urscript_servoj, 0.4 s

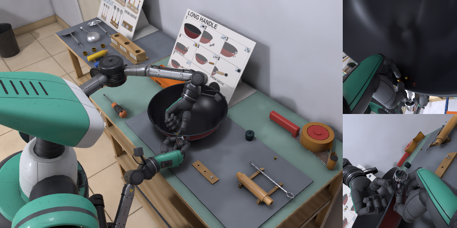R joints 19 6 -51 122 -46 -44 134, 500 124 85, 53 85 -3, 85 -53 -3, 0, tips 17 35 106, 19 55 108, 6 44 68, -10 41 60, -21 41 55. L joints 108 41 -90 78 129 -111 128, 491 128 89, -51 -78 -37, 40 -59 70, 4, tips 18 -33 106, 19 -58 108, 7 -45 63, -10 -43 56, -22 -42 51. Torso joints 110. Base. Camera 298 -659 952, 17 71 -68, 95 -30 -8
servoj([0.3387, 0.1041, -0.8906, 2.1222, -0.8102, -0.7598, 2.3437]) # right
rq_move(255) # right
set_thumb([0.017, 0.035, 0.106]) # right
set_index([0.019, 0.055, 0.108]) # right
set_middle([0.006, 0.044, 0.068]) # right
set_ring([-0.010, 0.041, 0.060]) # right
set_little([-0.021, 0.041, 0.055]) # right
servoj([1.8831, 0.7228, -1.5664, 1.3596, 2.2558, -1.9367, 2.2283]) # left
rq_move(245) # left
set_thumb([0.018, -0.033, 0.106]) # left
set_index([0.019, -0.058, 0.108]) # left
set_middle([0.007, -0.045, 0.063]) # left
set_ring([-0.010, -0.043, 0.056]) # left
set_little([-0.022, -0.042, 0.051]) # left
set_torso([0.110])
set_base([0.000, 0.000, 0.0000])

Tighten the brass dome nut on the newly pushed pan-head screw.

servoj([0.3402, 0.1046, -0.8906, 2.1228, -0.8075, -0.7597, 2.3423]) # right
set_thumb([0.017, 0.037, 0.105]) # right
set_index([0.020, 0.052, 0.106]) # right
set_ring([-0.010, 0.041, 0.059]) # right
servoj([1.8814, 0.6862, -1.5800, 1.3068, 2.2885, -1.9877, 2.2896]) # left
rq_move(247) # left
set_thumb([0.018, -0.034, 0.106]) # left
set_index([0.018, -0.060, 0.108]) # left
set_middle([0.006, -0.043, 0.073]) # left
set_ring([-0.010, -0.041, 0.062]) # left
set_little([-0.022, -0.041, 0.056]) # left
set_base([0.000, 0.000, 0.0003])
